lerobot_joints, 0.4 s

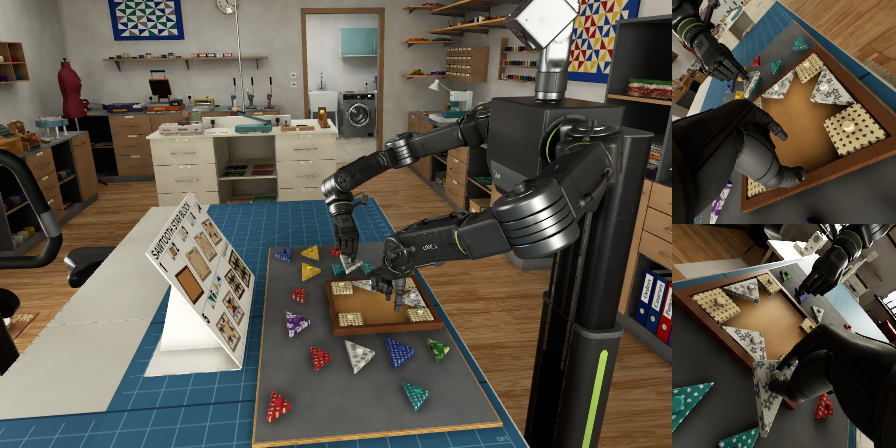R joints 61 46 -78 91 103 -62 -64, 480 -138 82, -1 -1 -100, -12 99 0, 3, tips 13 28 105, 13 50 106, 6 37 55, -8 35 48, -18 35 44. L joints 81 49 -112 112 86 -30 -22, 418 94 70, 0 0 -100, -17 99 0, 24, tips 13 -14 104, 13 -65 106, 5 -36 62, -9 -34 54, -18 -33 48. Torso joints 885. Base. Camera 636 1031 597, -9 -94 -33, -99 10 -2
{"right_j1.pos": 61.5, "right_j2.pos": 46.1, "right_j3.pos": -78.1, "right_j4.pos": 90.8, "right_j5.pos": 103.3, "right_j6.pos": -61.7, "right_j7.pos": -63.7, "right_grip.pos": 4, "right_thumb_x.pos": 12.5, "right_thumb_y.pos": 27.9, "right_thumb_z.pos": 104.5, "right_index_x.pos": 13.1, "right_index_y.pos": 50.0, "right_index_z.pos": 105.6, "right_middle_x.pos": 5.9, "right_middle_y.pos": 37.5, "right_middle_z.pos": 54.6, "right_ring_x.pos": -8.1, "right_ring_y.pos": 35.1, "right_ring_z.pos": 48.0, "right_little_x.pos": -18.4, "right_little_y.pos": 34.9, "right_little_z.pos": 43.5, "left_j1.pos": 81.2, "left_j2.pos": 49.0, "left_j3.pos": -112.4, "left_j4.pos": 112.2, "left_j5.pos": 86.3, "left_j6.pos": -30.3, "left_j7.pos": -21.8, "left_grip.pos": 30, "left_thumb_x.pos": 13.0, "left_thumb_y.pos": -13.7, "left_thumb_z.pos": 104.2, "left_index_x.pos": 12.7, "left_index_y.pos": -64.7, "left_index_z.pos": 105.5, "left_middle_x.pos": 5.3, "left_middle_y.pos": -36.2, "left_middle_z.pos": 62.3, "left_ring_x.pos": -8.6, "left_ring_y.pos": -33.7, "left_ring_z.pos": 53.6, "left_little_x.pos": -18.3, "left_little_y.pos": -33.2, "left_little_z.pos": 47.8, "t1.pos": 884.6, "forward.pos": 0.0, "left.pos": 0.0, "turn_left.pos": 0.0}

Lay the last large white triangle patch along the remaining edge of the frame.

{"right_j1.pos": 63.2, "right_j2.pos": 27.4, "right_j3.pos": -79.4, "right_j4.pos": 79.4, "right_j5.pos": 96.3, "right_j6.pos": -58.5, "right_j7.pos": -54.3, "right_grip.pos": 1, "right_thumb_x.pos": 12.7, "right_thumb_y.pos": 35.6, "right_thumb_z.pos": 102.4, "right_index_x.pos": 14.1, "right_index_y.pos": 42.1, "right_index_z.pos": 103.2, "right_middle_x.pos": 5.8, "right_middle_y.pos": 37.5, "right_middle_z.pos": 54.6, "right_ring_x.pos": -8.2, "right_ring_y.pos": 35.2, "right_ring_z.pos": 47.8, "right_little_x.pos": -18.2, "right_little_y.pos": 34.9, "right_little_z.pos": 43.4, "left_j1.pos": 74.1, "left_j2.pos": 48.3, "left_j3.pos": -100.4, "left_j4.pos": 82.9, "left_j5.pos": 121.7, "left_j6.pos": -53.7, "left_j7.pos": -80.3, "left_grip.pos": 30, "left_thumb_x.pos": 12.8, "left_thumb_y.pos": -14.0, "left_thumb_z.pos": 104.2, "left_index_x.pos": 12.9, "left_index_y.pos": -65.0, "left_index_z.pos": 105.7, "left_middle_x.pos": 5.3, "left_middle_y.pos": -36.2, "left_middle_z.pos": 62.4, "left_ring_x.pos": -8.6, "left_ring_y.pos": -33.6, "left_ring_z.pos": 54.9, "left_little_x.pos": -18.3, "left_little_y.pos": -33.2, "left_little_z.pos": 48.8, "t1.pos": 884.6, "forward.pos": 0.1, "left.pos": 0.0, "turn_left.pos": 0.0}
